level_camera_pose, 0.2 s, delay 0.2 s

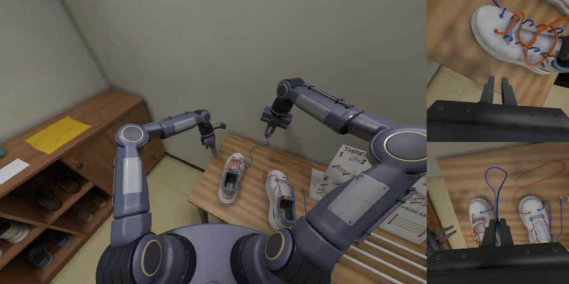R 254 474 465, -6 100 0, 88 5 -48, 8. L 11 634 472, 30 91 -29, -1 -30 -95, 13. Base. Head 0 49. Camera 1539, 0 75 66, 100 0 0
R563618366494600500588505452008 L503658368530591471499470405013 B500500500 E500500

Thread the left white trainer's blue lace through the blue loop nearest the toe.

R562627365488599497568506427000
